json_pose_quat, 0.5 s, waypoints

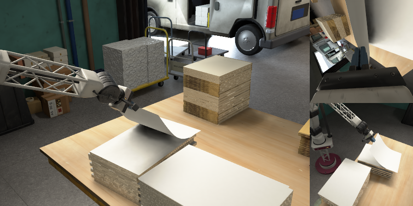R 762 684 1175, 44 58 -69, -42 -55 -72, 2. Camera 920 -602 1765, -4 91 -41, 100 3 -3
{"arm": {"position": [0.762, 0.684, 1.175], "rotation": [0.374, -0.871, 0.294, -0.126], "gripper": 0.002}}

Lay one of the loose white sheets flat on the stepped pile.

{"arm": {"position": [0.710, 0.614, 1.052], "rotation": [0.364, -0.875, 0.296, -0.122], "gripper": 0.001}}
